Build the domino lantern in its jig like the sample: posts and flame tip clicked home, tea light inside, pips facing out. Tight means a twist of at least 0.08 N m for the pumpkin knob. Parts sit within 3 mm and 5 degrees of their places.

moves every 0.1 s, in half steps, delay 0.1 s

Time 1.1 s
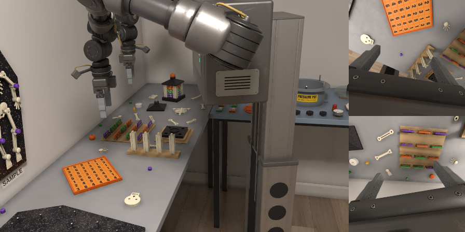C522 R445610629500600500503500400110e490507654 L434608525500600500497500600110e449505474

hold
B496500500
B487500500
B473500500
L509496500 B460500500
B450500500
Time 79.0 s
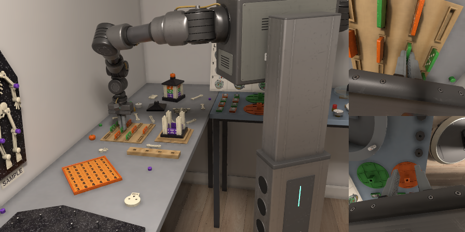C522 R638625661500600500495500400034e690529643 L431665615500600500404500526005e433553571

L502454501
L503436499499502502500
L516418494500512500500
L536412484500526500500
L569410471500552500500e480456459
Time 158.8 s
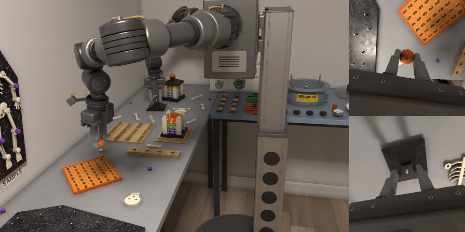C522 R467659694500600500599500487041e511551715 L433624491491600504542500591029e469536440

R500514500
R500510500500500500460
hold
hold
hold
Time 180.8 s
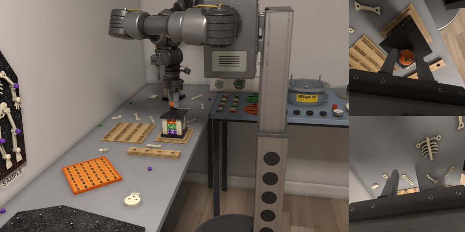C522 R479626684500600499596500473036e520530721 L493632598499600501542501409041e451539562

L500498500498418499500
L501500498499420497500
Re502500501 L500500500501432498500e497506496
L498500499500450500500
L500498500500472500485
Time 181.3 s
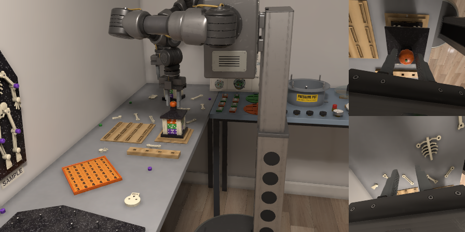C522 R479626684500600499596500473036e520530721 L492633598500600500591500459041e451538562

hold
hold
L501500498500500500500
hold
L501500498500500500496
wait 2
L501500498500544500500
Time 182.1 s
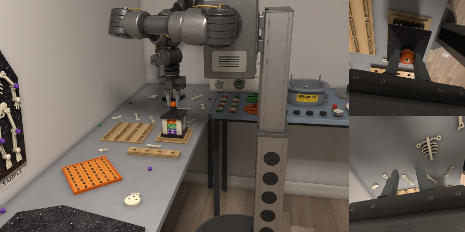C522 R479626684500600499596500473036e520530721 L492632598500600500595500467029e451538562

L501500498500588500500
L500500500500616500500
L502500501500616500500e505482507
L502500501500616500500
L502500501500616500500
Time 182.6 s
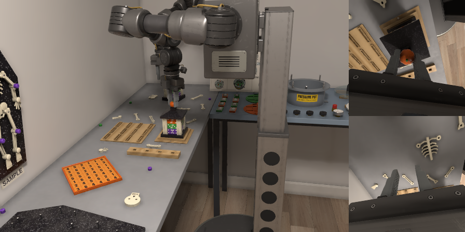C522 R479626684500600499596500473036e520530721 L492632598500600500561500421029e452536563

L502500501500616500500
L502500501500616500500e507480508
L503500499500618500500
L503500499500616500500
L503500499500616500500
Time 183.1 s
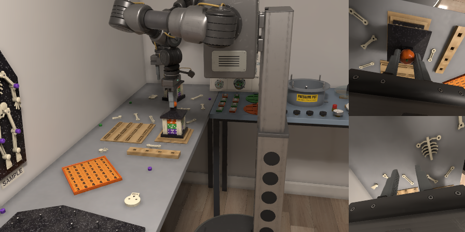C522 R479626684500600499596500473036e520530721 L492632598500600500458500409029e453531565

L502502501501618498500e497506496
L503502499501618498500
L503502499501618498500
L504500500500618500500e503498504
L504500500500616500500e495514496
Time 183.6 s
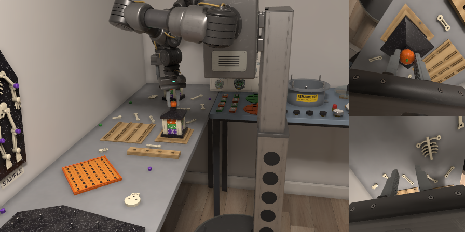C522 R479626684500600499596500473036e520530721 L492632598500600500401500486029e454530565

L503502499500616500500
L503502499499616497500
L503502499498616499500
L504502497500616500500e498506499
L504502497500618500500
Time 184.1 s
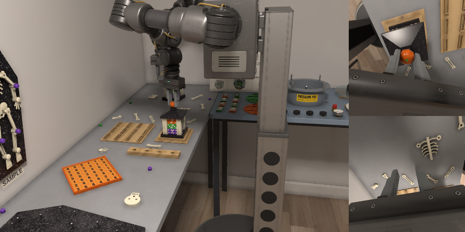C522 R479625684500600499596500473036e520530721 L493632598500600500434500575029e454530565

L503502499498616499500
L501502498498616499500
L501502498500612500500
L504502497500592500500
L504502497500568500510
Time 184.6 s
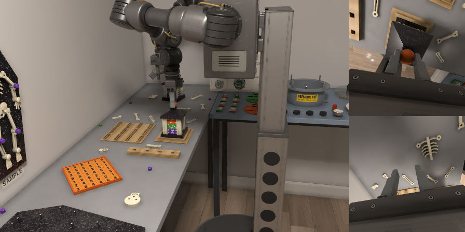C522 R479626684500600499596500473036e520530721 L493633598500600500526500596029e454528566

L503502499498536499500
L501502498498514499500
hold
L498498499500492500500
L500500500500454500500
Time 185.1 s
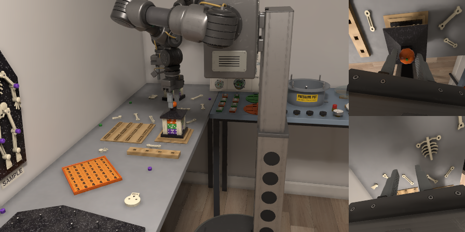C522 R479625684500600499596500473036e520530721 L493633598500600499555501583039e455527566

L500500500500412500500
L500500500500388500500
L500498500500380500500
L502500501502380501500
L502500501502380501500
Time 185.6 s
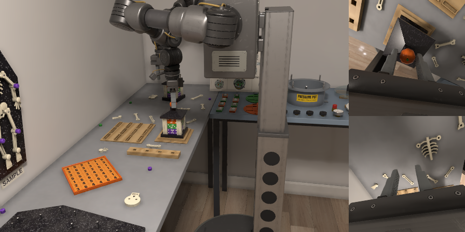C522 R479625684500600499596500473036e520530721 L493633598500600499499501600039e454531565

L500500500500382500500
L500500500500382500500
L500500500500380500500
L500500500500382500500
Re500498500 L498500499500380500500e495512496
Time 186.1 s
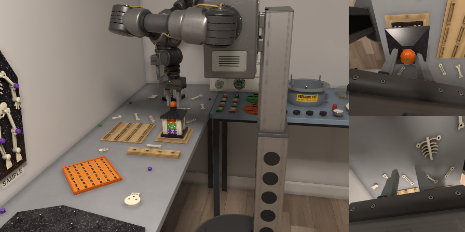C522 R479626684500600499596500473036e520530721 L493633598500600500414500552039e452536563

L498500499500380500500
L500498500500380500500
L500500500500380500500e498508499
Re500498500 L498500499500382500500e505488504
L498500499500380500500
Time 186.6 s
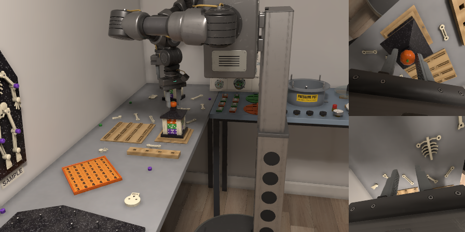C522 R479625684500600499596500473036e520529721 L493633598500600500416500445039e451539562

L501500498500380500500
Re502500501 L501498498500380500500e498510499
Re502500501 L501500498500380500500e504488506
L500498500500380500500
Re500502500 L500498500500382500500e501496503
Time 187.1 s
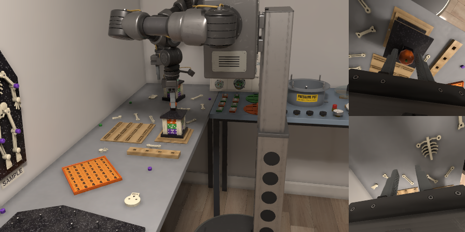C522 R479626684500600499596500473036e520529721 L493633598500600501504501400039e451539562

L500500500500380500500
L499500497500380500500e500496500
Re498502499 L501500498500378500500e503488504
L501500498500378500500
L502500501500386500500
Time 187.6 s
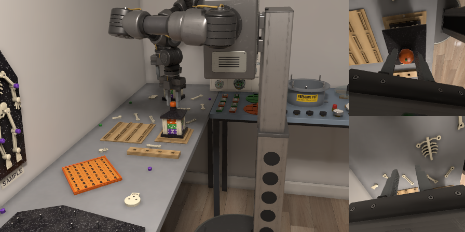C522 R479626684500600499596500473036e520530721 L492632598499600500587501451039e452538562

L503500499501406498500
L501500498500432500500e498506499
L499500497500464500500
L500500500500486500500
hold
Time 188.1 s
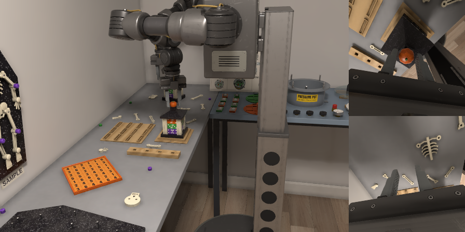C522 R479626684500600499596500473036e520530721 L493633598499600500598501519039e451539562

L500500500500500500486
hold
hold
hold
hold
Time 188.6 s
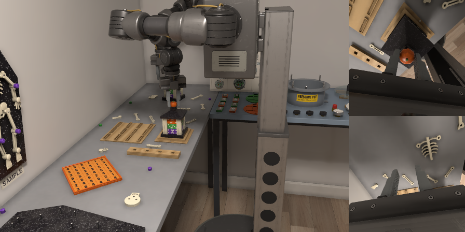C522 R479626684500600499596500473036e520530721 L493632598499600500598501520030e451539562

hold
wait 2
L500500500500546500500
L500500500500592500500
L500500500500618500500e505478507
L500500500500618500500
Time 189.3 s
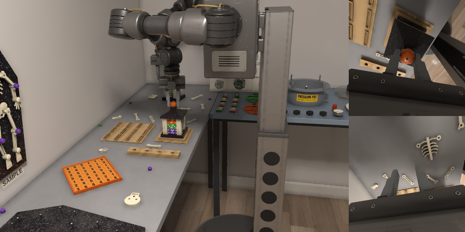C522 R479626684500600499596500473036e520530721 L492633598500600500598500482029e451539562

L502500501500618500500
L502500501500620500500
L502500501500622500500
L502500501500620500500
L502500501500620500500e509480509
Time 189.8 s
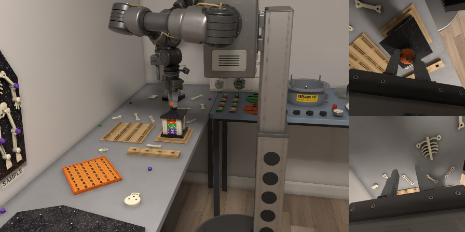C522 R479626684500600499596500473036e520530721 L492633598500600500536500407029e452534563

L502500501500620500500
L504500502500620500500
L504500500500622500500
L504500500500620500500e498506499
L503500499500620500500
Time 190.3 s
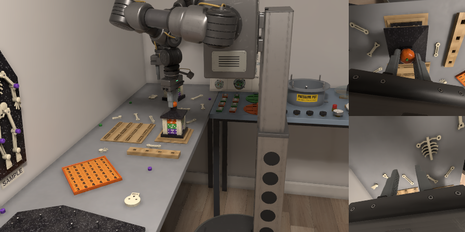C522 R479625684500600499596500473036e520530721 L492633599500600500439500421029e454530565

L503500499500618500500
L503500499500620500500
L503500499500620500500e495508496
L503500499498622499500
L503500499499620497500
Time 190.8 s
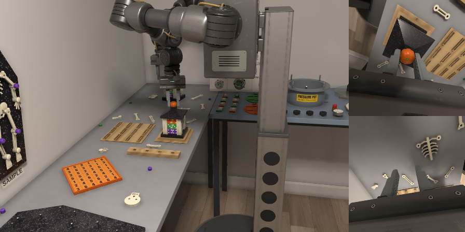C522 R479626684500600499596500473036e520530721 L493633599500600500401499511029e454530565

L504500497501618498500e504496502
L504500497500620500500e495510496
L504500497500620500500
L502500496498618499500
L501500498498620499500e498502499
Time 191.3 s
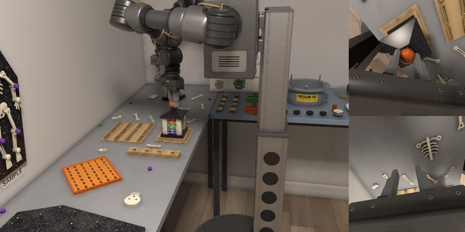C522 R479626684500600499596500473036e520530721 L493633599500600500457500590029e454531565

L501500498500620500500e495512496
L501500498500616500500
L501500498500596500500
L501500498500568500510
L501500498500536500500
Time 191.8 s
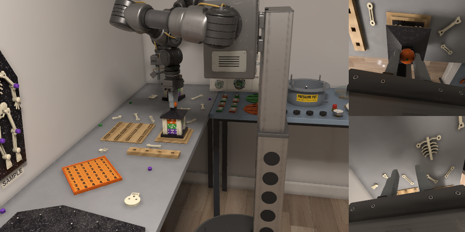C522 R479626684500600499596500473036e520530721 L493633598500600500546500589029e454531565

hold
L500500500500504500500
L498500499500492500500
L500500500500454500500
L500500500500412500500
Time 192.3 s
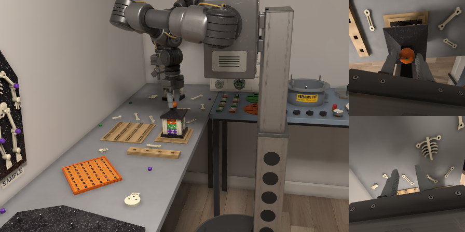C522 R479625684500600499596500473036e520530721 L493633598500600500551500586039e454530565

L500500500500388500500
L499498502500382500500
L499498502500380500500
L502500501500380500500
L500500500500380500500
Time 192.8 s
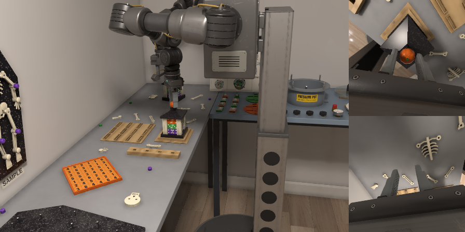C522 R479625684500600499596500473036e520530721 L493633599500600500460500592039e452535564

Re500498500 L500500500500380500500e495512496
L500500500500382500500
L500500500500382500500
L498500499500380500500
Re502500501 L497500501500380500500e501492503
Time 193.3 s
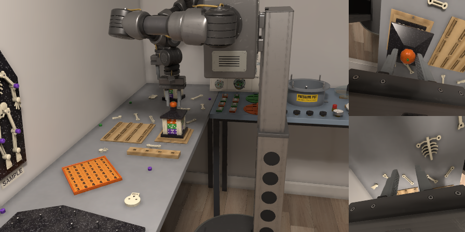C522 R479625684500600499596500473036e520530721 L493633599501600500401501514039e451539562

L498500499500378500500
L498498499499380502500e501494503
L501498498500380500500
Re500502500 L500500500500380500500e501496503
Re500504500 L499500497500380500500e503488504
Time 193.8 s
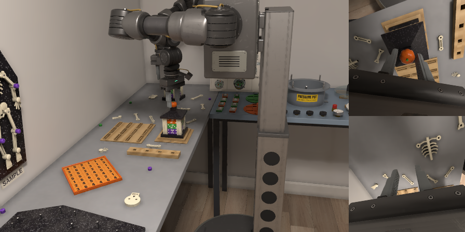C522 R479625684500600499596500473036e520530721 L492632599500600500437500422039e451539562

L498500499500380500500
L501500498500380500500
L501500498500382500500e499504497
L501498498500382500500e506484505
L501498498500382500500
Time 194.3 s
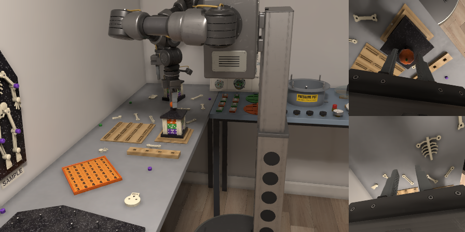C522 R479626684500600499596500473036e520530721 L492633598500600500524500403039e451539562

L501500498498380499500
L501500498500380500500e497512496
Re500496500 L501500498500378500500e501494503
Re502498501 L501500498500384500500e504484506
L503500499500406500500
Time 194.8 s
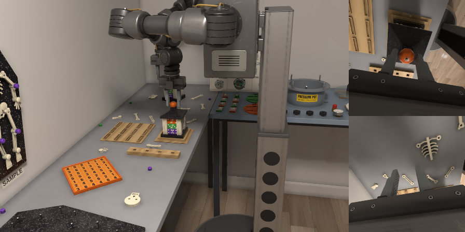C522 R479626684500600499596500473036e520530721 L493632598500600500598500479039e451538562

L502498501500432500500
L502500501500462500500
L498500499
hold
L500500500500502500486
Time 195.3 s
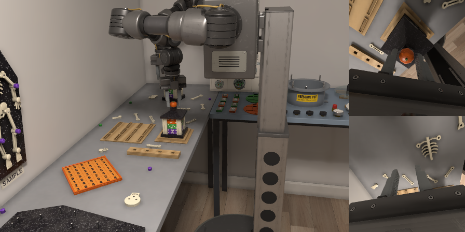C522 R479625684500600499596500473036e520530721 L493632598500600500598500521039e452538562

hold
hold
hold
hold
hold
